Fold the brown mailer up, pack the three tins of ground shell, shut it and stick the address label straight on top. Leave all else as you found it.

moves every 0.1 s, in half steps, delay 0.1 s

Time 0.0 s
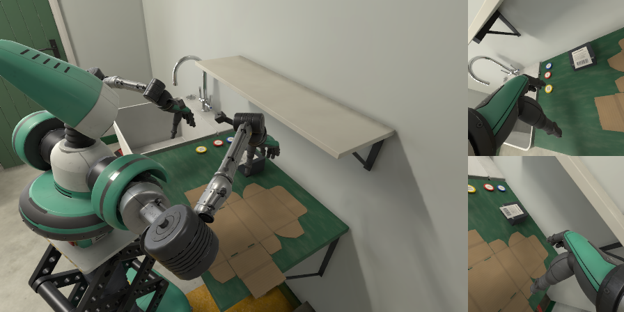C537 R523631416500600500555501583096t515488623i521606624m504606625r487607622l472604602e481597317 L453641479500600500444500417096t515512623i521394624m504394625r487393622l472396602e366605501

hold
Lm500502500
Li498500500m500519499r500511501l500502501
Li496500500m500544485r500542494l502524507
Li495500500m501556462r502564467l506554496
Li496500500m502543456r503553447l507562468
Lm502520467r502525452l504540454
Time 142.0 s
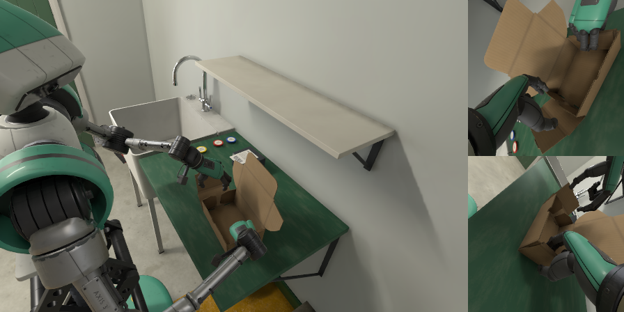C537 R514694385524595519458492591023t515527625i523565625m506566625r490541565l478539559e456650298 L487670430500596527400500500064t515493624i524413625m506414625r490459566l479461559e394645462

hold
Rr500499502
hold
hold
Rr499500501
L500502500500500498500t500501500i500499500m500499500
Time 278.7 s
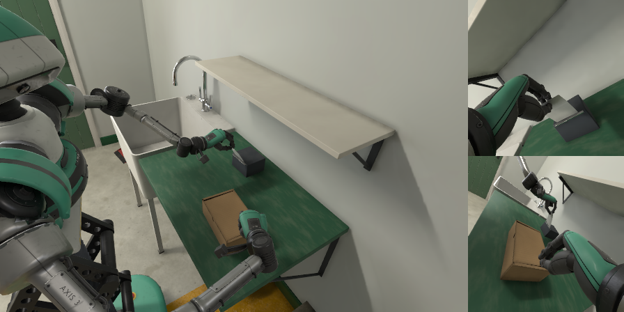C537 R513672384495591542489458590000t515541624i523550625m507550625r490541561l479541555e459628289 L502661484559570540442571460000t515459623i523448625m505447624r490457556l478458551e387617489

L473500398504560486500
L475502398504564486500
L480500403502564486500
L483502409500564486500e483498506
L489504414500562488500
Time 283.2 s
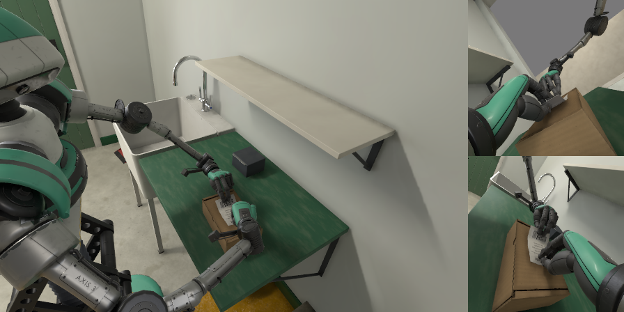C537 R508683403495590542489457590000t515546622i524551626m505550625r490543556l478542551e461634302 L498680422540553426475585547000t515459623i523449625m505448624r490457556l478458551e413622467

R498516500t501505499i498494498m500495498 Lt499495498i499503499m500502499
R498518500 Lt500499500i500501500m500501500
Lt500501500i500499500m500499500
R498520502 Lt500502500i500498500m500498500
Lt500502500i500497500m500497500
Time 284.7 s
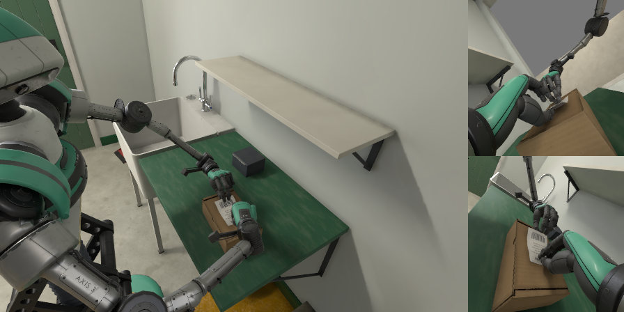C537 R508683403495590543488457589000t516547622i524552626m505551625r490543556l478542551e460635302 L498679422540553425476585547023t515474624i524436626m506436625r490461563l479461558e413622467

L485496538
R501510494 L479494552t501503501r500499501
R499498490 L469492569t501502500
R492492481 L463500584515500508500r500499501
R480492469 L458514589539504523500t500497499e464442560
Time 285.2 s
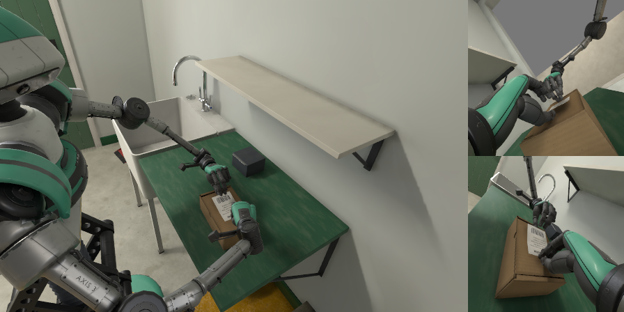C537 R508683402495590542488457590000t516546623i524552626m505550626r490543556l478542551e460634301 L493678431540553425475585547026t516477625i524436626m506436625r490460565l479461559e409620473

R478500469 L467534570547504526500t499495500e474456543
R486514480 L481558540530502516500e494502503
R494518501 L495568507511500506500e514538472
R494518517 L503566494t498517505
R486518532 L506556485t497530509
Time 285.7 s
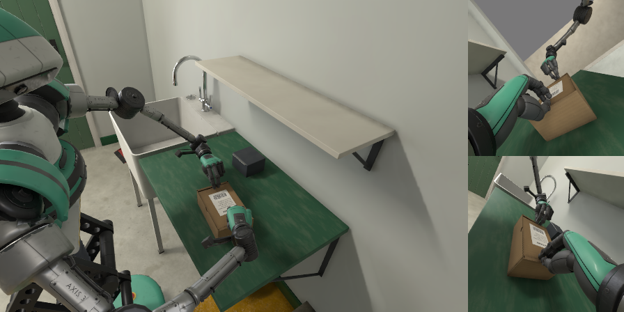C537 R504682397495590543489457590000t515547622i524552626m505550626r490543556l478542551e458634296 L487685446532573440467568566000t517448617i524436626m506436625r490460566l479461559e405615479

R482514546 L506548483t496540512
R477514555e507506523 Lt496548512
R515506490e499498496 L510506501500500502500t496551512i500502500m500503501 B500500500
Lt496556511
Lt496555508m500502500
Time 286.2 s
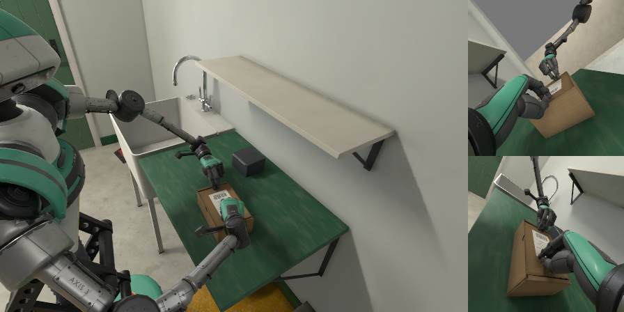C537 R500683405495591542488458590000t516546623i524552626m505550625r490543556l478542551e459635299 L487685446532573440468569565000t518447617i524436626m507436625r490460566l479461559e406616478

R501506504500500500500
Lt491547505
L499530504
L499528504t491546504
L499522504t490545504
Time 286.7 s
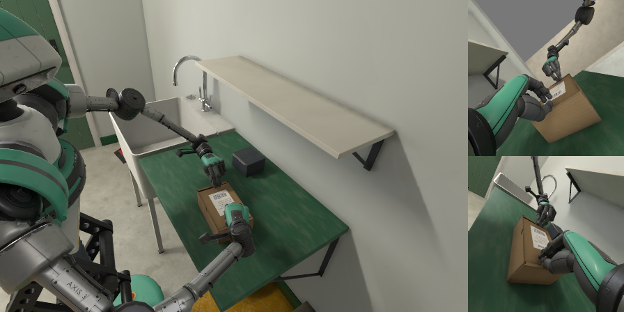C537 R502683401496590542489457590000t515546623i524551626m505550625r490543556l478542551e458634297 L488683445532572439468569565004t520457621i524437626m507438625r490460566l479461559e406615478

R503506504 L499514508
L496508516t489544503
R503504504 L490504529
R503496504 L482506544
R499488508t500502499i498492497 L473514555t493537501
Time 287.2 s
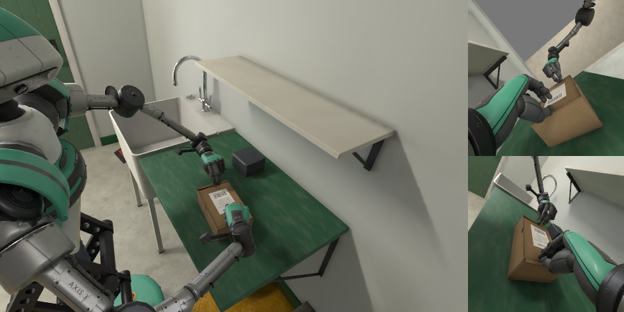C537 R503683401495590543489457590000t516547622i524552626m505550625r490543556l478542551e458634297 L488681446532573439467569565013t515466624i524437626m507438625r490460566l479461559e404612481

R491486523498502500500m500493496r500500501l501500501 L460528559503502504500
R483488538498504500500t501503499i498492497m500486493 L453536552507504507500
R480498548t502505498r499500500 L465534536t497539501
R482504546r500500499l500500499 Lt500542502
R490506529 Lt503542503
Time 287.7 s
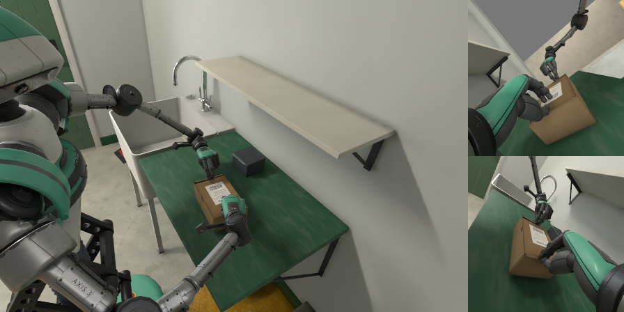C537 R499681409496591542490458590000t513544623i524548625m508555628r490543557l478542552e459635301 L481682456530574440468568566007t509460622i524437626m507438625r490460566l479461559e401613483

R496502518t503506498m498493496 Lt505542503
Rt503507498i499497499m499495497r500500501l501500501 L494528503t506540503
Rl501499502 Lt507540503
Rr500499502 L491530505t509540503
Ri499498499m499496498 L480540528501490504500t510539503
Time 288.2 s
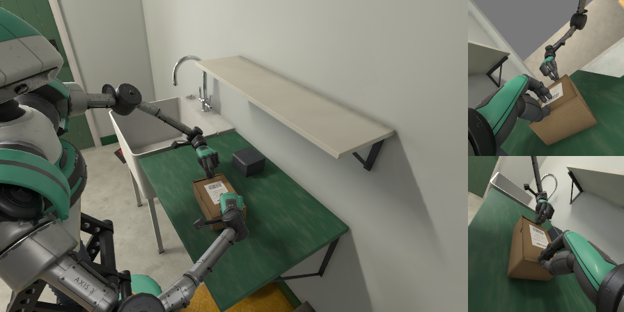C537 R498681410496591542490458590000t513540624i524546624m507550626r490543557l479541552e459635301 L481682457531574440468567567008t511461623i524437626m507438625r490460566l479461559e401612483

R496502512r500499501l500500501 L464558558499476504500t511539503
R482506544500502500500 L457570571501470504500t510541503
R462514590i499499499e512510550 L460572561501474504500t508547505
R462522592i499497499 L473572537503484504500t505554508
R515500480i499497499 L503506508498500500500t503557510i500501500
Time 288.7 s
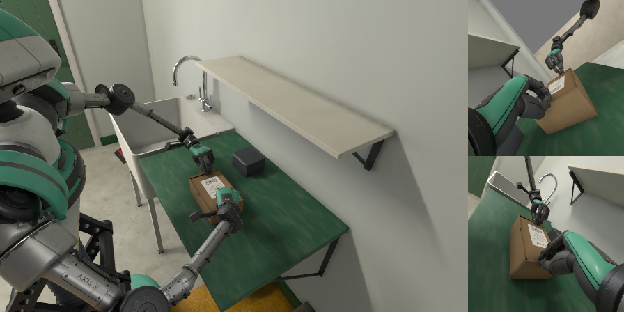C537 R493681421497591542491458590000t509534625i523546624m506547624r490542559l478541553e461636308 L476686468542573446457568559000t521444614i524436626m507436625r490460566l479461559e392615487

L510504499500504502500t502560511m499503500
Ri500501500 L508514501500502502500
Rt503510497i499501500m500497498 Lt497546503m500501500
Rt503511497i499500500m500496498r500501499l500500499 L492530503t493547503
Rr500501498l500501498 L494528503t492546503
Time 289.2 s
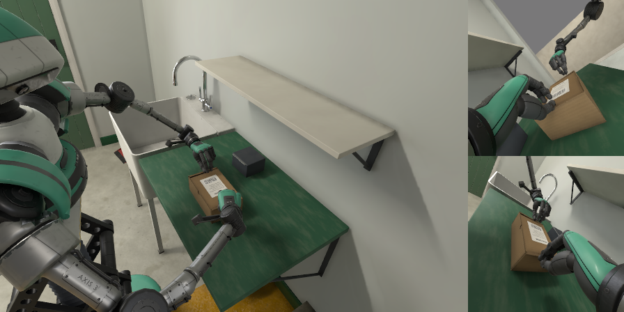C537 R496681414496591542491458590000t513541624i523547624m506550625r490542559l478541553e460636303 L478682468541572444458569558005t525458622i524438626m506438625r490460566l479461559e392613488

Ri499498499 L496528503t494545503
Rt502505499i500499500m499497499r500501498 Lt493544503
Rt502502499i500501500m499499499r500500501l501499501 Lt491544503
Rr500499503l501499503 Lt490543503
Rt502502499r500498504l501499504 Lt488543503
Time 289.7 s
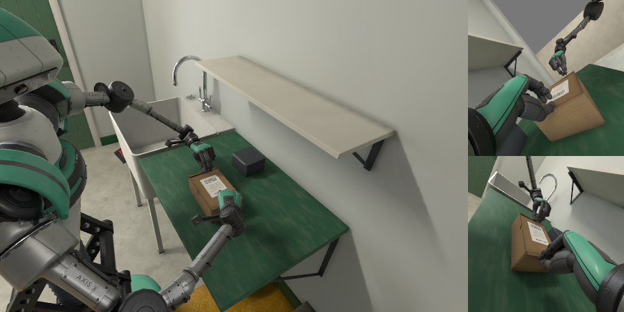C537 R496681414496591542491458590000t513541624i523548625m506551626r490543557l478541552e460636303 L478682467541572444458569558006t523460622i524438626m506438625r490460566l479461559e392612488

Rt502504498i500501500m500498499r500499503l500499503 Lt487543503
R502500514500496500500 Lt485543503
R502490549500488502500i501502500 Lt484542502
R499484583500484502500m500498499 Lt484542502
R493488604 L501530510t484542501
